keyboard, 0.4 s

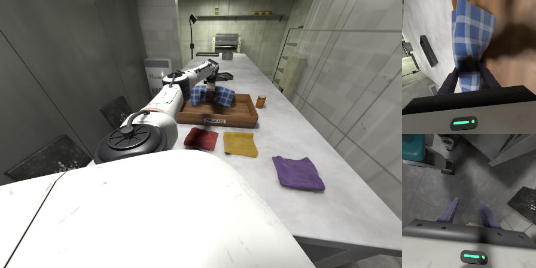R 323 313 -271, 0 100 0, 95 0 31, 61. L 73 332 897, 8 72 69, -9 70 -71, 61. Base. Head 72 38. Camera 442, 0 62 79, 100 0 0

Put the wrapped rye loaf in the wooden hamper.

L> d1 f9 w10 i3 x7
